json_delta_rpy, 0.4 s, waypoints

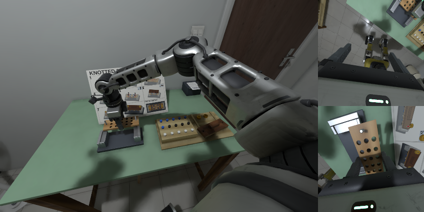R 509 -69 88, 4 -3 -100, 94 -34 5, 58. L 304 156 407, 0 0 -100, 0 -100 0, 110. Base. Head -31 39. Camera 113 -44 472, 67 -40 -63, -52 -86 0

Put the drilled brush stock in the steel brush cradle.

{"right": {"position": {"x": -32.5, "y": 23.0, "z": -14.1}, "rotation": {"roll": -2.4, "pitch": -1.7, "yaw": 0.4}, "grip": 0.43}, "left": {"position": {"x": 0.1, "y": 0.0, "z": -0.2}}, "base": {"forward": -0.2, "left": 0.0, "turn_left": 0.0}}
